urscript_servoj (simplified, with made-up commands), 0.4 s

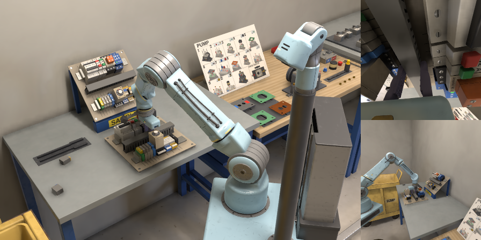R joints 14 45 -32 100 18 53 57, 485 -308 55, -1 1 -100, 72 -69 -1, 30. Torso joints 528. Base. Camera 60 1122 1089, 16 -82 -55, -98 -18 -3
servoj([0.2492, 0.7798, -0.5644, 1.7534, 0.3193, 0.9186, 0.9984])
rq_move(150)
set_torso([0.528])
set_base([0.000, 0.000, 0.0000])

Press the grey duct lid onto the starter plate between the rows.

servoj([0.2448, 0.7741, -0.5680, 1.7573, 0.3201, 0.9122, 1.0014])
rq_move(114)
set_base([0.000, 0.000, -0.0001])
